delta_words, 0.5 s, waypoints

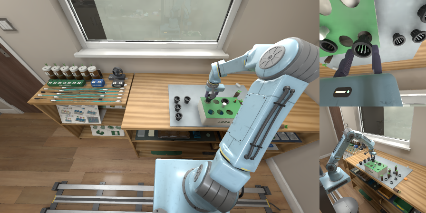R 312 536 527, -1 100 0, -100 -1 1, 46. Base. Camera 698, 0 78 63, 100 0 0

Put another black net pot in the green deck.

R down 42 cw 1 close 5 B500500500
